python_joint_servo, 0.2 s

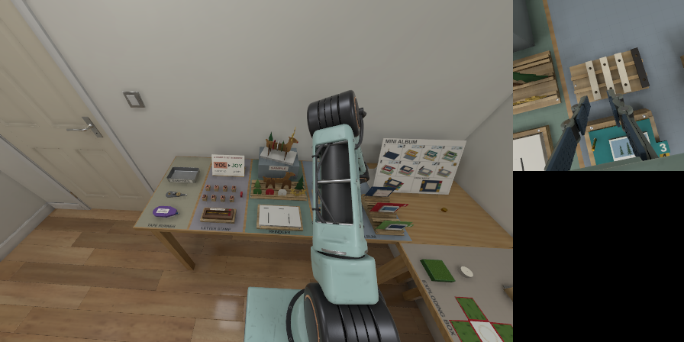R joints -2 54 -36 107 84 34 87, 544 -207 73, 32 0 -95, 0 -100 0, 36. Torso joints 441. Base. Camera 1 139 780, 71 3 -71, 5 -100 0
arm.servo_j([-0.042, 0.947, -0.636, 1.864, 1.472, 0.597, 1.522])
arm.gripper.move(0.036)
torso.move(0.441)
base.move(0.000, 0.000, 0.000)

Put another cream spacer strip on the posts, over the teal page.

arm.servo_j([0.036, 0.920, -0.537, 1.954, 1.855, 0.570, 1.102])
